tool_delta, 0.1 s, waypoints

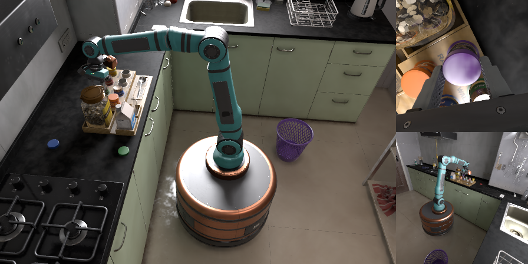R -476 1028 1222, -8 97 -23, -94 0 34, 49. Base. Camera 1953, 1 73 68, 100 -2 0

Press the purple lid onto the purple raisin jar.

R501500501500500500488 B500500499
